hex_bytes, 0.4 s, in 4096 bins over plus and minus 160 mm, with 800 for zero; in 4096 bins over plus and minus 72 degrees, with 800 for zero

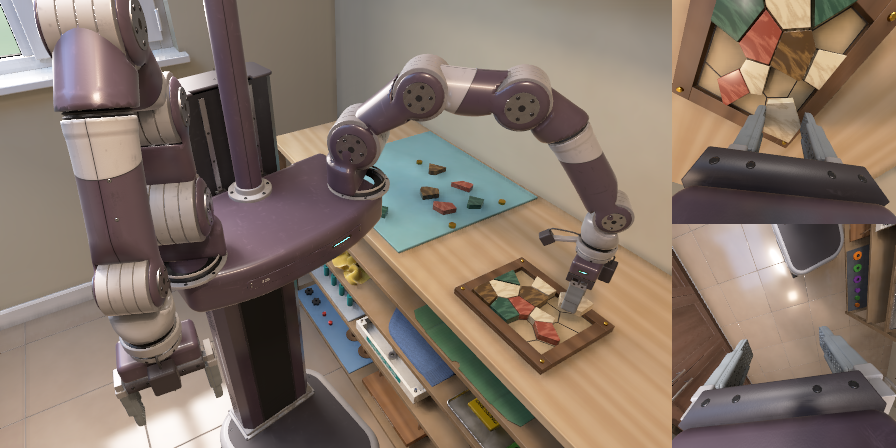R -233 578 366, 0 100 0, 92 0 39, 94. L 483 718 677, -1 100 0, 62 0 79, 50. Base. Camera 1645, -1 60 80, 100 2 0

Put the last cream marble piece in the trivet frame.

8068007FE80080080000077E7C68797F780184C85F800800800
